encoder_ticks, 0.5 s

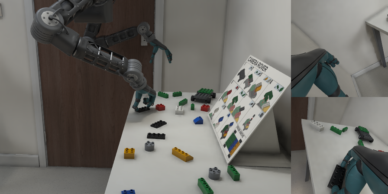R joints -56 47 14 120 78 -40 -46, 225 -333 10, -13 13 -98, 77 64 -1, 34, tips 15 13 114, 15 80 115, 6 44 69, -10 40 61. L joints -27 11 -4 139 1 -74 11, 361 232 121, 1 0 -100, -100 0 -1, 96, tips 15 12 123, 21 -106 124, 4 -106 125, -13 -107 122. Torso joints 384. Base. Camera 158 -1616 449, 6 96 -29, 100 -6 1
1405,2579,2208,3409,2936,1593,1527,34,15,13,114,15,80,115,6,44,69,-10,40,61,1737,2172,2008,3630,2062,1207,2174,96,15,12,123,21,-106,124,4,-106,125,-13,-107,122,384,0,0,2048

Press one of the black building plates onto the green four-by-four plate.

1397,2580,2218,3418,2936,1590,1533,19,15,19,113,16,74,114,6,45,66,-10,42,59,1737,2172,2007,3630,2061,1207,2174,96,15,12,123,21,-106,124,4,-106,125,-13,-107,122,384,0,0,2048
